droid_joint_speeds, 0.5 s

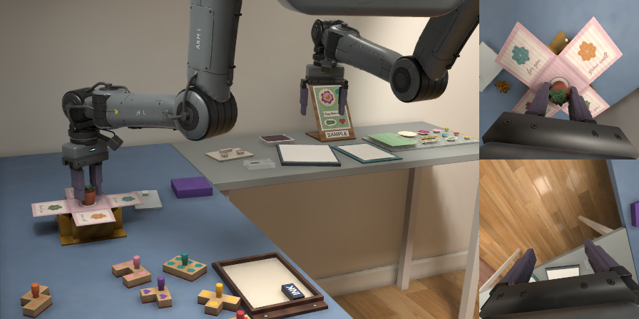R joints 23 -7 -21 81 8 -106 15, 531 -64 236, 0 0 -100, 0 100 0, 94. L joints -1 -1 46 91 12 -89 -9, 294 534 90, 0 0 -100, -76 65 0, 38. Torso joints 711. Base. Camera -984 275 561, 95 -7 -29, -7 -100 2

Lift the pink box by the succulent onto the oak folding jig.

[0.00, 0.00, 0.00, 0.00, 0.00, 0.00, 0.00, 0.00, 0.00, 0.00, 0.00, -0.02, 0.00, 0.01, 0.00, 0.44, 0.000, 0.000, 0.000, 0.000]
